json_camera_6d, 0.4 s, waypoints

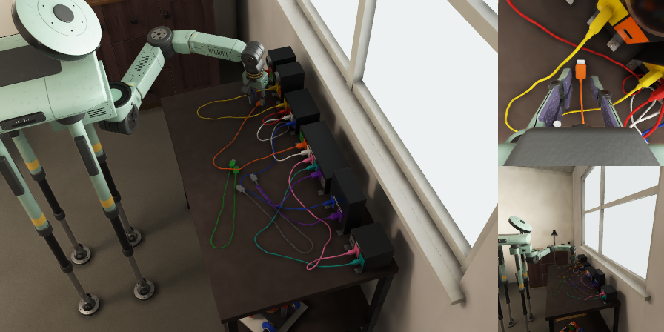R 34 -263 2085, 8 55 83, 84 40 -35, 32. Base. Camera 1483, -3 -64 -77
{"arm": {"position": [0.034, -0.263, 2.085], "rotation": [0.529, -0.730, 0.433, 0.844, 0.402, -0.354], "gripper": 0.032}, "base": [0.000, 0.000, 0.000]}

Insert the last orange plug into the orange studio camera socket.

{"arm": {"position": [0.035, -0.255, 2.096], "rotation": [0.530, -0.731, 0.429, 0.843, 0.402, -0.356], "gripper": 0.032}, "base": [0.000, 0.000, 0.000]}
